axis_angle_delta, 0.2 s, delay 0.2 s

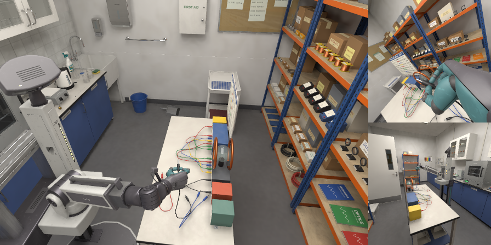R 598 41 396, -11 92 -37, 99 12 0, 0, tips 19 37 103, 19 58 103, 7 33 70, -8 29 64, -17 31 56. Base. Camera 661 -631 1152, -4 81 -59, 100 6 1

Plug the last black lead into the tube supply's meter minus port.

position: 0.4 -2.2 12.7; rotation: 0.66 0.00 -0.75 11.0; thumb: 0.1 0.7 -0.4; index: 0.2 -0.8 -0.5; middle: 0.0 0.0 0.0; ring: 0.0 0.0 -0.1; little: 0.1 0.0 0.1
base: 0.0 0.0 0.0
